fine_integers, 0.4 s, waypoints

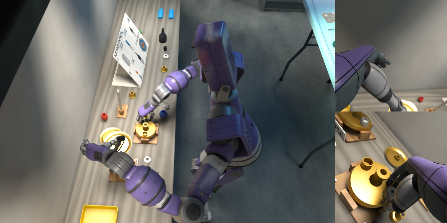R 390 -159 72, -1 -1 -100, 91 42 -1, 32, tips 15 23 124, 24 70 126, 6 70 125, -10 40 63. L 517 230 475, 7 -76 -64, -100 -9 0, 96, tips 15 12 123, 21 -106 124, 4 -106 125, -13 -107 122. Base. Camera 234 832 1522, 2 -59 -81, -100 -6 2
38973,-15861,7224,-16940,-26430,222,3249,1466,2255,12428,2434,7030,12561,580,6978,12542,-981,4032,6329,51722,23019,47518,17887,-16359,8317,9600,1505,1204,12307,2108,-10567,12423,399,-10621,12530,-1252,-10690,12154,0,0,0

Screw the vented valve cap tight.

39088,-15847,7291,-13226,-28392,66,3184,1464,2425,12427,2334,6930,12561,576,7030,12547,-980,4030,6579,51727,23097,47482,17920,-16379,8334,9600,1504,1203,12307,2108,-10567,12423,399,-10621,12530,-1253,-10690,12154,-4,38,0
